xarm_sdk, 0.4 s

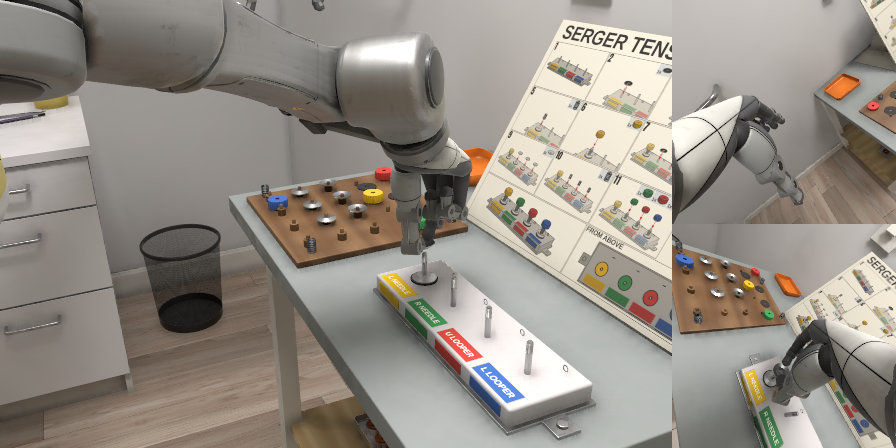R 623 -264 890, 0 -1 -100, 69 72 -1, 8, tips 17 34 122, 18 68 124, 7 48 69, -11 45 62. L 584 338 1087, 0 0 -100, -100 0 0, 104, tips 9 10 133, 25 -112 135, 6 -113 135, -11 -113 131. Base. Camera 381 -900 1222, 20 89 -41, 97 -24 -4
right.set_servo_cartesian([623.2, -264.4, 889.8, -179.7, 0.4, 136.4])
right.set_gripper_position(63)
right.move_thumb(17.0, 34.3, 121.8)
right.move_index(18.1, 68.2, 123.7)
right.move_middle(7.0, 48.4, 69.2)
right.move_ring(-10.7, 45.4, 61.8)
left.set_servo_cartesian([583.7, 338.2, 1087.1, 179.8, -0.1, -90.0])
left.set_gripper_position(850)
left.move_thumb(8.8, 10.0, 133.1)
left.move_index(24.9, -112.4, 134.9)
left.move_middle(6.5, -112.6, 135.3)
left.move_ring(-11.3, -113.3, 131.3)
base.move(0.0, 0.0, 0.0)

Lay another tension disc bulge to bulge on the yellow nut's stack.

right.set_servo_cartesian([625.6, -264.6, 886.8, -182.5, -0.6, 136.9])
right.set_gripper_position(0)
right.move_thumb(16.9, 37.5, 120.8)
right.move_index(19.0, 64.8, 122.1)
right.move_middle(7.0, 48.4, 69.1)
right.move_ring(-10.7, 44.6, 62.3)
left.set_servo_cartesian([583.5, 338.2, 1087.2, 179.9, -0.1, -90.0])
base.move(0.1, -0.1, 0.0)
